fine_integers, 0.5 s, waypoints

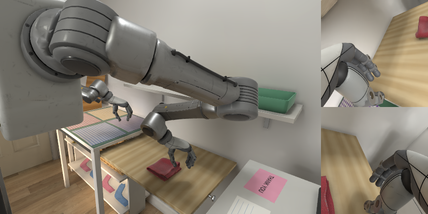R 509 -152 835, 11 -3 -99, 74 -66 11, 39, tips 14 23 134, 25 78 135, 7 79 135, -11 79 132. L 533 305 911, 18 0 -98, -75 65 -14, 31, tips 15 -27 134, 25 -74 136, 6 -74 136, -12 -75 132. Base. Camera -69 -563 1299, 70 66 -29, 69 -72 2
50854,-15197,83544,27951,12550,1421,3884,1411,2345,13413,2474,7849,13534,684,7851,13544,-1135,7930,13158,53309,30453,91131,-12538,27001,-1134,3110,1468,-2697,13419,2500,-7413,13578,649,-7442,13560,-1176,-7509,13176,0,0,0

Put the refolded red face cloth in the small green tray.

52452,-4780,81686,29583,4169,1480,4292,1415,2073,13414,2474,8011,13533,683,7960,13543,-1135,8092,13157,53289,30465,91102,-12534,27001,-1141,3095,1420,-2717,13422,2497,-7415,13577,647,-7445,13556,-1173,-7511,13173,0,5,2
